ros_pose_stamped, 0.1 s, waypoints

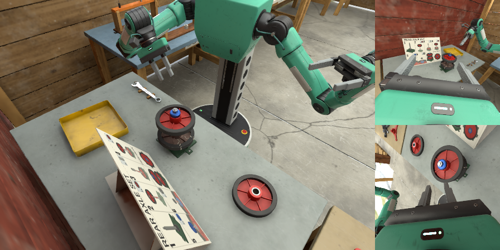R 594 22 295, 6 59 -81, 53 -71 -47, 34. L 428 506 401, 71 -69 -15, -70 -71 -8, 110. Base. Camera 1113 488 764, -56 -39 -73, -59 81 2
right_pose: {position: {x: 0.5942, y: 0.0217, z: 0.2951}, orientation: {x: -0.917, y: -0.252, z: -0.113, w: 0.289}}
right_gripper: {position: 0.0336}
left_pose: {position: {x: 0.4282, y: 0.5055, z: 0.4006}, orientation: {x: 0.691, y: -0.311, z: 0.614, w: 0.220}}
left_gripper: {position: 0.1100}
base: {forward: 0.0000, left: 0.0000, turn_left: 0.000}

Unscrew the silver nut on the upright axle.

right_pose: {position: {x: 0.6068, y: 0.0555, z: 0.2851}, orientation: {x: -0.966, y: -0.153, z: -0.046, w: 0.202}}
left_pose: {position: {x: 0.4279, y: 0.5048, z: 0.4011}, orientation: {x: 0.691, y: -0.311, z: 0.614, w: 0.220}}
base: {forward: 0.0000, left: 0.0000, turn_left: 0.001}
